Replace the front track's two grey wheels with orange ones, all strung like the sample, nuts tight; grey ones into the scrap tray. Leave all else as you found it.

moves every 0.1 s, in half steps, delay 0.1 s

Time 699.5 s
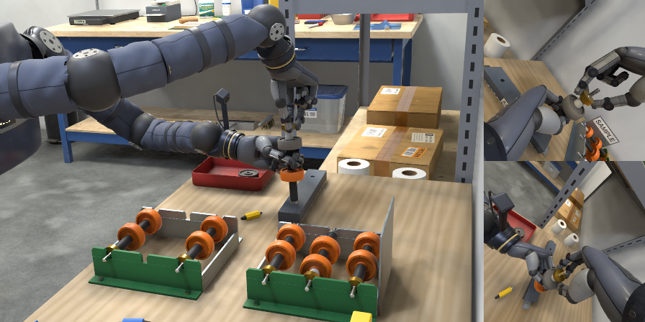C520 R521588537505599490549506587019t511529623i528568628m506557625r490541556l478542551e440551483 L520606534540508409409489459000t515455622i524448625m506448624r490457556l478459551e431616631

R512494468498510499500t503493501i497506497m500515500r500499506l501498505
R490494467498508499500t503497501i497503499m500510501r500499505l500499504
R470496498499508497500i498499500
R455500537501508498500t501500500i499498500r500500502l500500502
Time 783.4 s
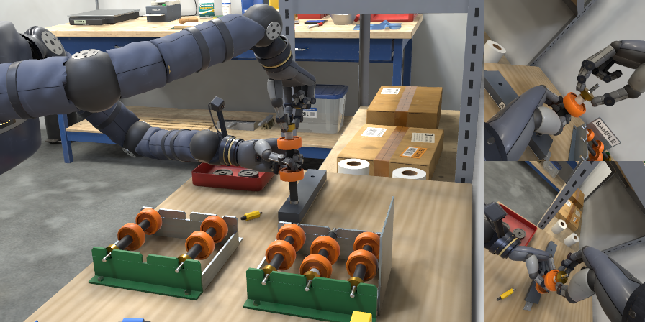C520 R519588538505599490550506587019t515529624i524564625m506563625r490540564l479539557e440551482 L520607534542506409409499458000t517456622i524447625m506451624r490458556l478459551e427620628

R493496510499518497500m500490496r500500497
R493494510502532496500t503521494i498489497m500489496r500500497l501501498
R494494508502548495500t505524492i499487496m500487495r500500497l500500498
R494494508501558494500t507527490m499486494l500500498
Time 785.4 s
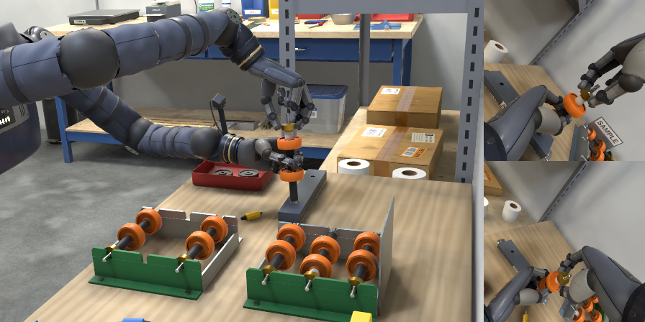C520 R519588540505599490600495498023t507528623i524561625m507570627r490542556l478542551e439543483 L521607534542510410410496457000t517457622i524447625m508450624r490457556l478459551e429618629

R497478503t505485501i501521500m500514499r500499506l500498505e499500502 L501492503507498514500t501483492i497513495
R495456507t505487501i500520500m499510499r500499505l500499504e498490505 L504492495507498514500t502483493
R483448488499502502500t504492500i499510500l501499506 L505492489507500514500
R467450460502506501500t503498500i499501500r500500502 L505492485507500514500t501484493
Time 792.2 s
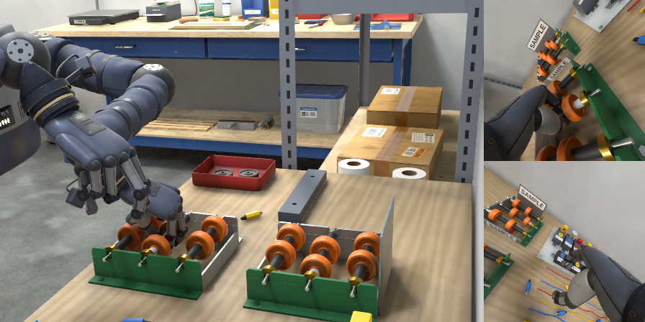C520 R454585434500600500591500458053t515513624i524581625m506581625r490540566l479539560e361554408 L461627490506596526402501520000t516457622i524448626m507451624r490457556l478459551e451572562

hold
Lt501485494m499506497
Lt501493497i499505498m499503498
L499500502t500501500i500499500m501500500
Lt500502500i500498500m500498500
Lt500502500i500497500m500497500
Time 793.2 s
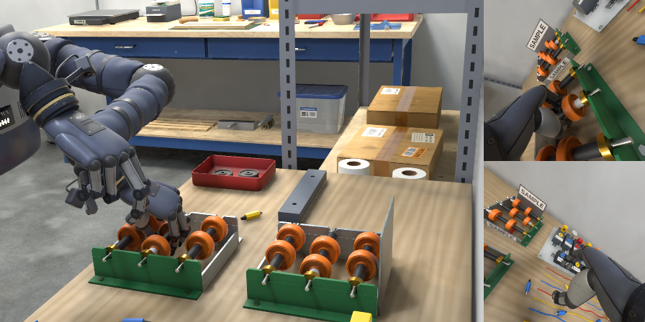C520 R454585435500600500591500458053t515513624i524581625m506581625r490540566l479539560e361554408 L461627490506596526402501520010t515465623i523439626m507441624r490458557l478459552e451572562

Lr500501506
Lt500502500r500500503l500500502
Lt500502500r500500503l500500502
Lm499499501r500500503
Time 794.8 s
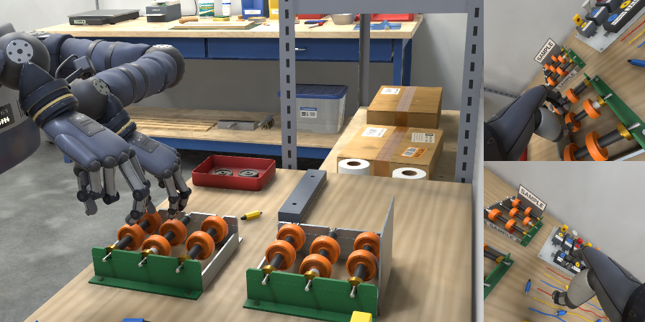C520 R454585434500600500591500458053t515513624i524581625m506581625r490540566l479539560e361554408 L461608493506599515405501532026t515473624i524433626m506433626r490460567l479461559e456563571

L501424598489494504500e523436602
L501426603489494504500e514430609
L499424602489494504500e502428615
L500424600491494505500e494444613
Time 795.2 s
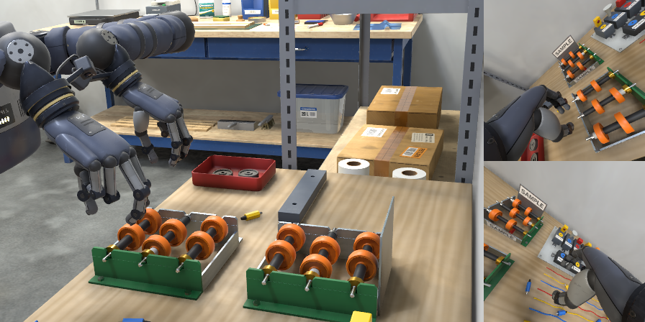C520 R454585435500600500591500458053t515513624i524581625m506581625r490540566l479539560e361554408 L461591514503600507404501529026t515473624i524433626m506433626r490460566l479461559e460548592

L501434588491494505500e490470598
L500450570494496504500e489484576
L501470542497498503500
L502488516
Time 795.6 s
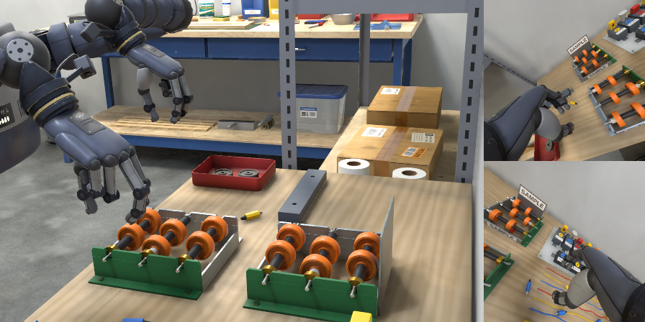C520 R454585435500600500591500458053t515513624i524581625m506581625r490540566l479539560e361554408 L460578531501600500403501525026t515473624i524433626m506433626r490460566l479461559e458540613

hold
hold
hold
hold
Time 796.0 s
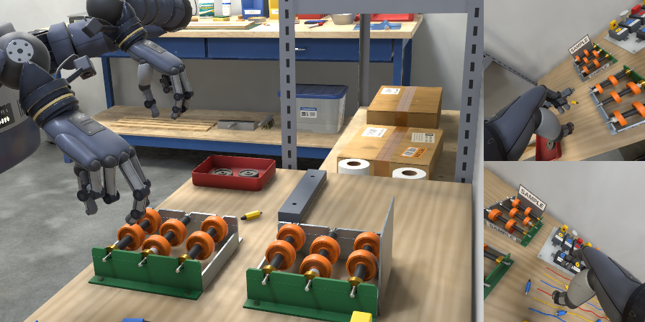C520 R454585434500600500591500458053t515513624i524581625m506581625r490540566l479539560e361554408 L460577532500600500403500525026t515473624i524433626m506433626r490460566l479461559e458539616

hold
hold
hold
hold
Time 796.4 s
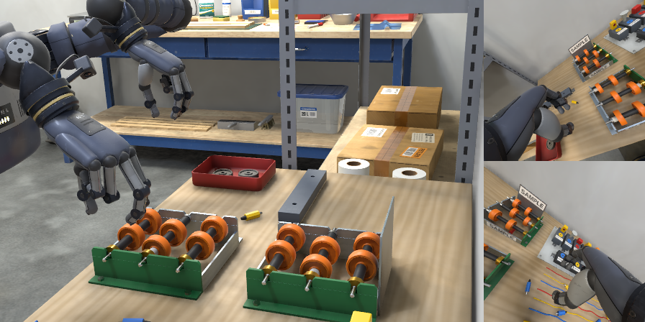C520 R454585435500600500591500458053t515513624i524581625m506581625r490540566l479539560e361554408 L460577532500600500403500525026t515473624i524433626m506433626r490460566l479461559e458539616

hold
hold
hold
hold
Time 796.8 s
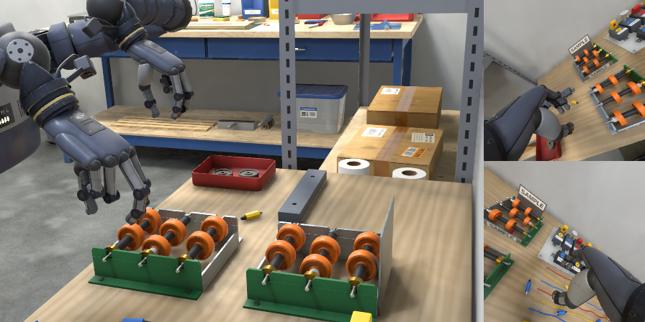C520 R454585435500600500591500458053t515513624i524581625m506581625r490540566l479539560e361554408 L460577532500600500403500525026t515473624i524433626m506433626r490460566l479461559e458539616

done
